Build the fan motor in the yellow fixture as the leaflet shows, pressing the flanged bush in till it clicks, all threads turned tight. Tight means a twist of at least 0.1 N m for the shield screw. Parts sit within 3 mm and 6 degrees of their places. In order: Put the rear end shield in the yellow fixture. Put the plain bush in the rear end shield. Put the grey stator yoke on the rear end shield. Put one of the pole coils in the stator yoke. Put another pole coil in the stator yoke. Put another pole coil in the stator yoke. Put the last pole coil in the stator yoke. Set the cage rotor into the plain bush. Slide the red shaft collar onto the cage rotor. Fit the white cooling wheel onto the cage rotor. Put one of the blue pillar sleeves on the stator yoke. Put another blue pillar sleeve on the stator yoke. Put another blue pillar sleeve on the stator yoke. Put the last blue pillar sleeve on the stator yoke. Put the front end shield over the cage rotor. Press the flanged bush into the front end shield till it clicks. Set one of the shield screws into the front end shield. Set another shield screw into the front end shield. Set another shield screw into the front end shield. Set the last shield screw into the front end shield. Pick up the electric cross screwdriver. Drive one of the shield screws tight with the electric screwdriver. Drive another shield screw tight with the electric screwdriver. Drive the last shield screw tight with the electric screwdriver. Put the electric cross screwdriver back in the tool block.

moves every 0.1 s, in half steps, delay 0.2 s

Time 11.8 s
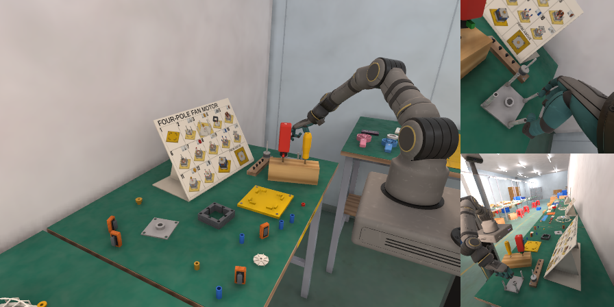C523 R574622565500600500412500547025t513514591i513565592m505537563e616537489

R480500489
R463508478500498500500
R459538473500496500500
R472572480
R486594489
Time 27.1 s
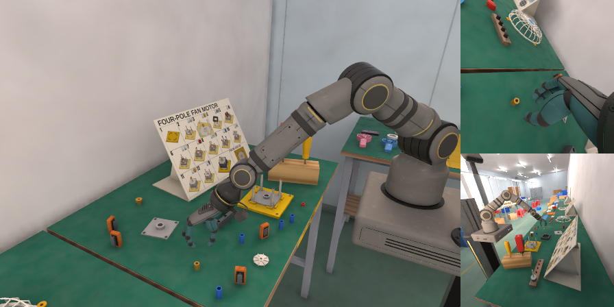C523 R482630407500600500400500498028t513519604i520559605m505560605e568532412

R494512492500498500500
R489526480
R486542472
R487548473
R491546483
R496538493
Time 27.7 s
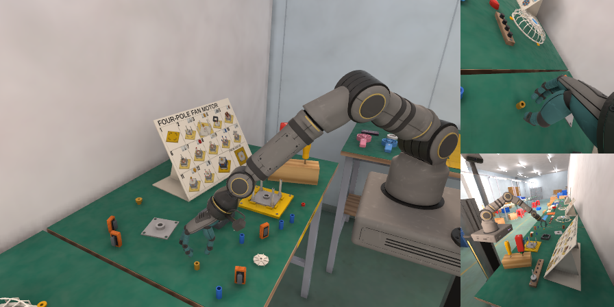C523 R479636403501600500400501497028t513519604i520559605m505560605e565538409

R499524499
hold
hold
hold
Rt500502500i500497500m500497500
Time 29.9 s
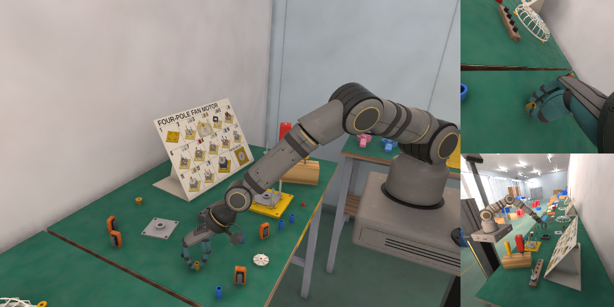C523 R479641402500600500400500497007t512528604i520548605m506547605e564543409

Rt501505499i499497499
Rt501506499i499496499
R501498501t502507498
R501480501t502508498m500498500
R504458507500502500500i499495498
R514434523501506501500t501506498
R529424542500510500500t501505498i499495498m500499499
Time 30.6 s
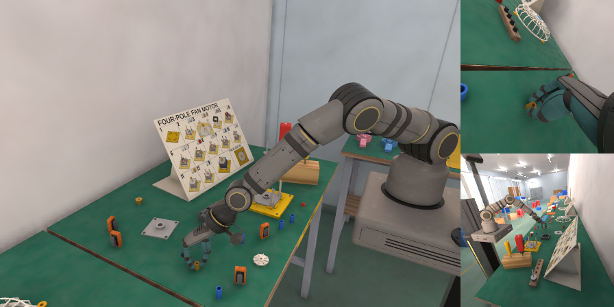C523 R479640402500600500400500497007t513529604i520549606m505547605e565541409

R544428566500514500500t501504499i499496499
R556440589500516500500t501505499
R566458601501518499500t501507498i499495498
R570472608501520499500m500498500
R571480610501522499500t501508498i499494498
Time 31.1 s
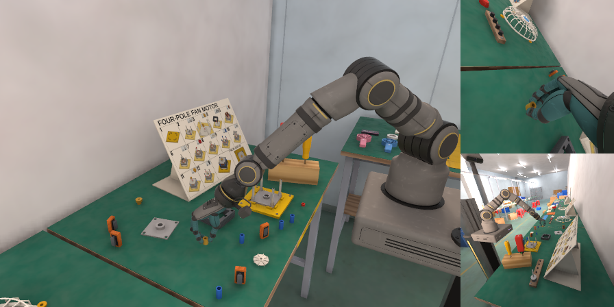C523 R487625414499600500400499506007t513528604i520549606m505547604e573525415

R573484611499522499500
R573484611499522499500m500498499
R573484611500522497500
R571484610501522499500t501505498i499495498m500499499
R571486610501522499500t501504499
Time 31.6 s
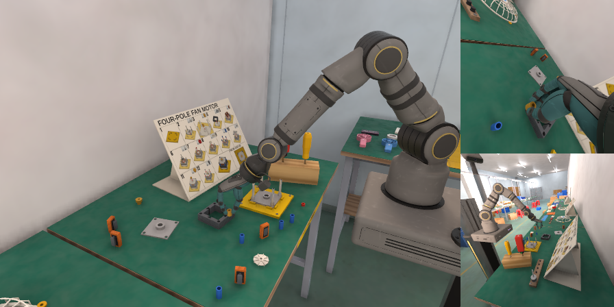C523 R502621438499600500402500522006t513529604i520549606m505546605e581515428

R571486610500522500500t501503499i500496499m501500500
R573486611500522500500t501504499
R573488611500520500500t501505499i499496499
R571494610501518499500m500499500
R567510603500516497500t501504499
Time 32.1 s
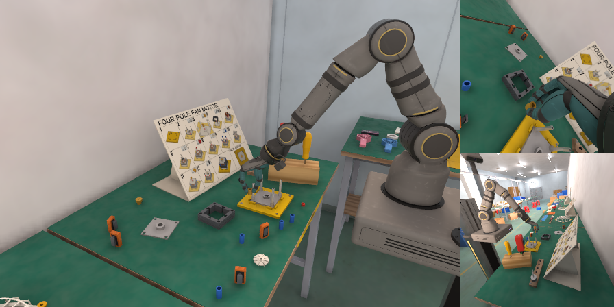C523 R518618461499600500407499538007t513528604i521549606m506547605e591509440

R560528590500514497500
R539552561
R519566530500506500500t501503499
R504564510i500497499m499500500
R500550503t501502500
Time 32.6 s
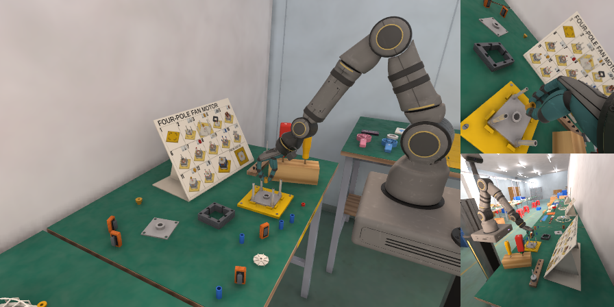C523 R530623480501600500412501547007t513528604i520549606m506547605e593512453

R500530500t501504499
Rt501505499i499496499
Rt501504499i499497499m500499499
R501500501
hold
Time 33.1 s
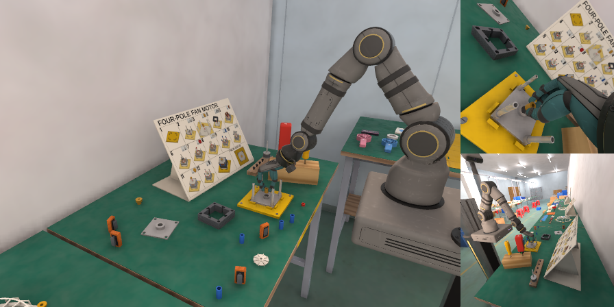C523 R530632480500600500412500548007t513528604i520549606m505547605e589515456

Rt501503499m501500500
R500500500499498501500t501504499i499496499
R501502501492498506500
R504506504483500509500e534514554
R504506507477500511500
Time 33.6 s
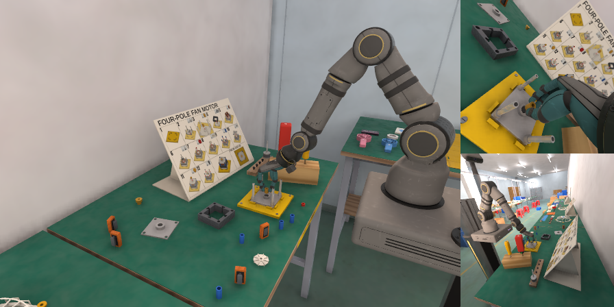C523 R531632480500600500412500547008t513528604i520549606m506547605e590516458

R503506508477500511500
R501506507477500514500
R503506506479500513500
R501506504485500510500
R500506503
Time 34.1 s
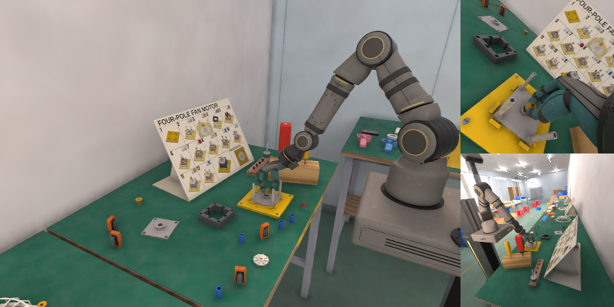C523 R531633481492598485412500547007t513528604i520548606m506547605e600521472

Ri500497499
R501504501t501503499
hold
R503502503
R501502504t501505499
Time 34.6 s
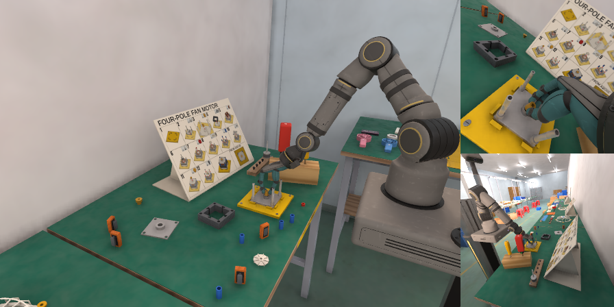C523 R531634481489597480412500547008t513527604i520548606m506547605e602523476

hold
R500502500507500496500t502505499i499496499
R497502497514500491500
R497500494520500489500
R497500494523500489500
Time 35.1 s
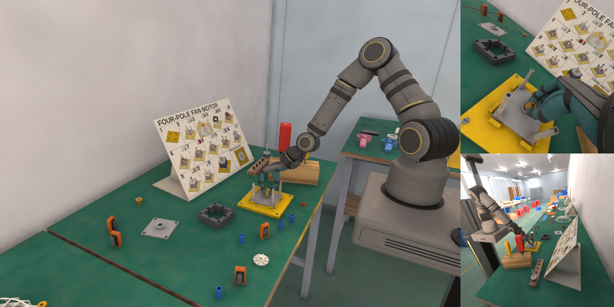C523 R532635481490598482412500547007t514528604i521549606m506547605e600522474

R497502494523500489500t501503499
R497502494521500487500t500503499i499496498
R497502497514500491500t500502500i499497499
R499500499
Rt501505499i499497499
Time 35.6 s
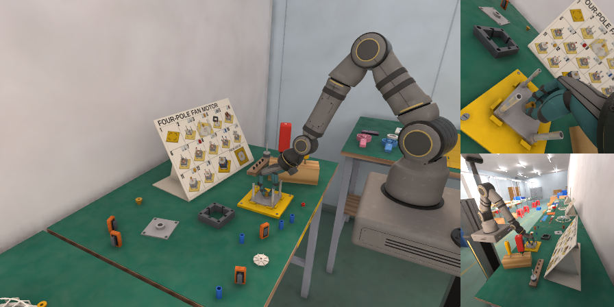C523 R531636481499600497412500547008t513528604i521548606m506547605e589518461

Rt501505499
Rt501504499
Rt501503499
Rt500502499
Ri499498499
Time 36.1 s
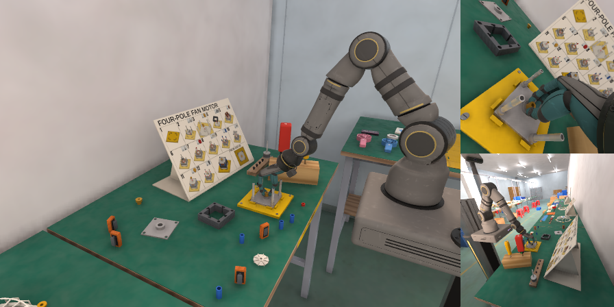C523 R531636481499600499412500547008t513528605i520549606m506547605e588518461

R500502500
Rt501505499i499496499
Rm499499500
Ri500497499
Rt500501500i500499500m500499500
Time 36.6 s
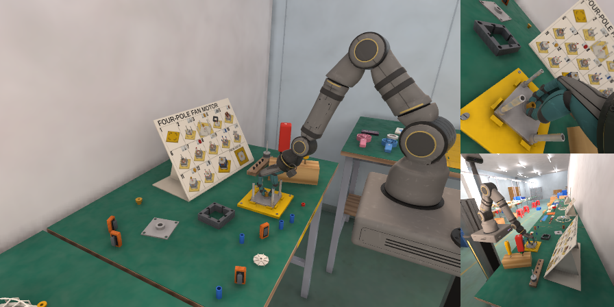C523 R531636481499600499412500547008t513528604i520549606m506547605e588519461

Rt500499500i500501500m501501500
Rt500498500i500502500m501502500
Rt500498500i500503500m500503500
Rt500497500i500504500m500504500
Rt500494500i500508500m500509501
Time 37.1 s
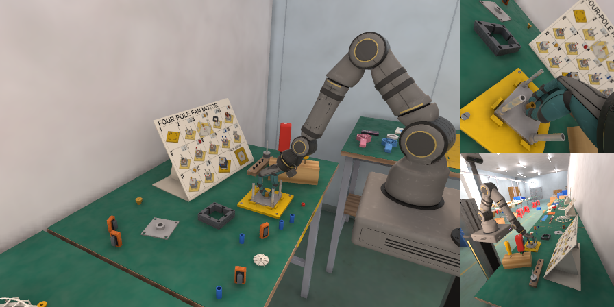C523 R531636480499600499412500547010t513526605i520550606m506547605e588519461

Rt500495500i500509500m500511501
R499500501t500498500i500505500m500511501
Rm500505500
Ri500499500m499500500
Rm500498500
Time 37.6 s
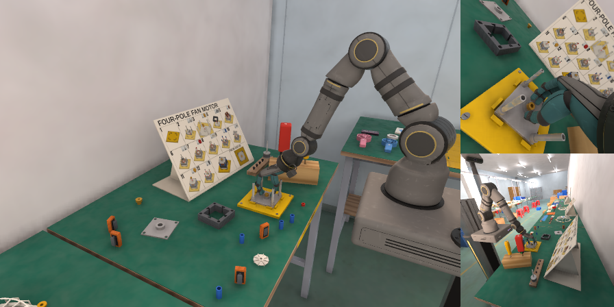C523 R531636480499600499412500547025t513521605i520559606m506559605e588519461

hold
hold
R500480500
R500460500
R500438500
R501430501
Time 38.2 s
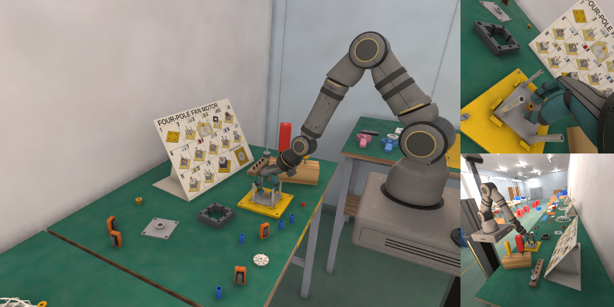C523 R531633480499600499412500547024t513521605i520558606m506558605e590517459

R501436501
R501448501
R500470500
hold
hold
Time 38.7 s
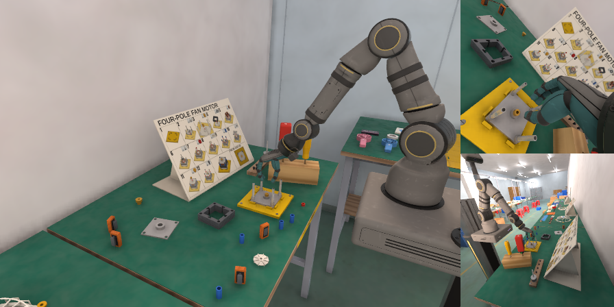C523 R531621480499600499412500547024t513521605i520558606m506558605e597510453

hold
R500500503
Rt500496501i500505501m500502501
Rt500487502i500515502m500510502
Rt500476500i498525500m499521501
Rt500473498i498525498m498525500
Rt500480497i498517497m498522498
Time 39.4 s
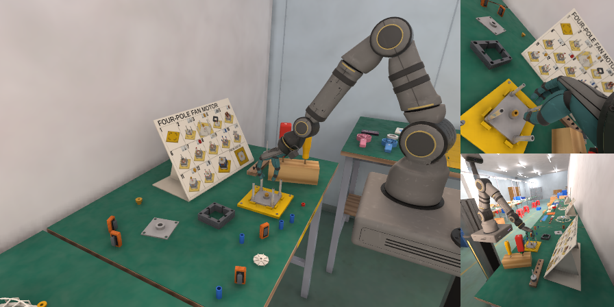C523 R531621481499600499412500547039t513514606i520567608m506564607e597510452

hold
hold
hold
R487496496499502499500t500502501i500497501m500497500
R472496492499502496500t500508501i500491501m500491500
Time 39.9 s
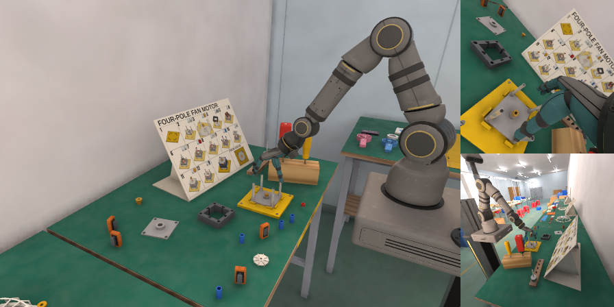C523 R531621481499600499412500547081t513490604i518588605m504589605e597510452

R452496486497504494500t500512501i500488500m500488500
R438498481496504490500m500488500
R422498476493506487500t500509500i500496498m500488500
R411498471491506483500i500494499m500488500
R402498471490508482500t500503498i500489500m500488500
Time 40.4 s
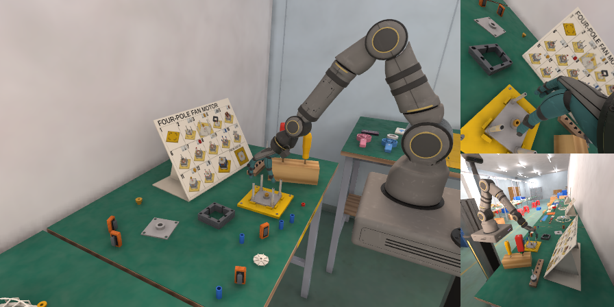C523 R523620478504600496413505549061t513502606i518575606m504576605e588512445

R399498468491508480500t500507499i500488500m500489500
R401498469490508482500t500511500i500490500m500495500
R404502469490506482500t500512500i500495500m500497500
R415512472491506483500t500501500i500499500
R426524475491506486500t500504499i500496499m500496499
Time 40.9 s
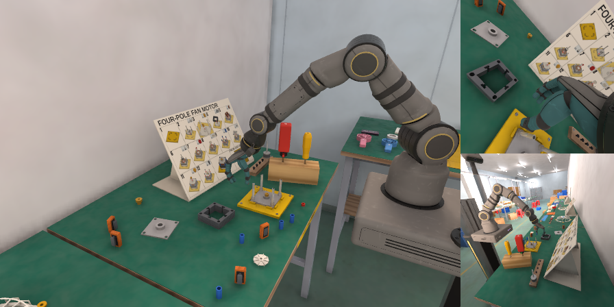C523 R502620471518598488418521553036t513512605i518562605m504561605e571524434

R445536482493506490500t500503500i500499500m500499500
R465542490493504493500t500503500i500498500
R482540496496502496500t500506500i500497500m500499500
R492534500497502497500t499500500i500501500m500501500
R497520500t500501500i500501500
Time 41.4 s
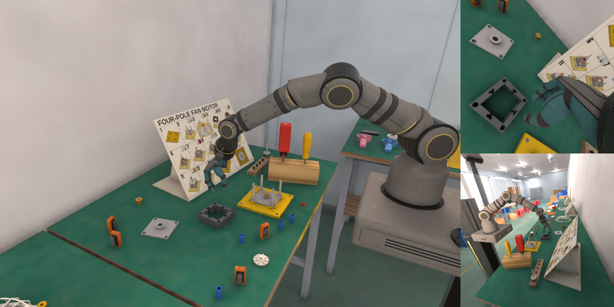C523 R489626466527595481423533555029t513518604i518559605m504559605e562539434

R499510501t500499500
R501502501500500500500
R501500501
hold
R497500500
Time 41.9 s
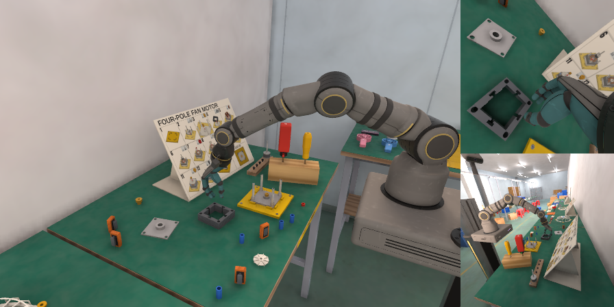C523 R488630466528594480424534555028t513519604i518559605m504560605e561541435

R486506494
R474518486
R472536483497498500500
R476550485
R484550493
R494542497
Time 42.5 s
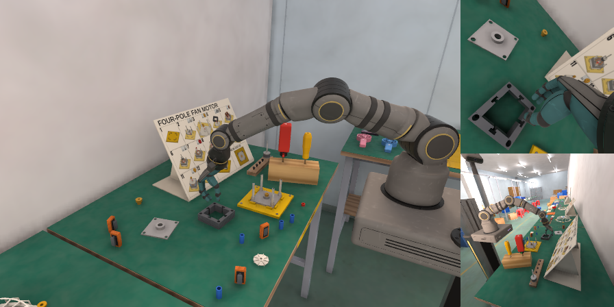C523 R484634464528594480423535554028t513519604i518559605m504560605e558548435

R500526500
hold
hold
hold
Rt500503500i500499500m500498500
